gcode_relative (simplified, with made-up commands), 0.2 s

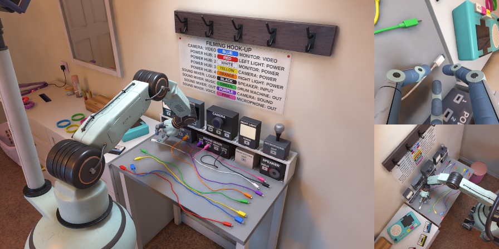R 571 267 52, -11 70 -71, 79 49 36, 25, tips 0 -21 147, 17 10 147, -18 10 146. Base. Camera -289 -666 863, 65 56 -51, 64 -77 -4

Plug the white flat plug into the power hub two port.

G91 G1 X-1.1 Y2.4 Z-1.0 A-0.6 B0.1 C2.4 S25.8
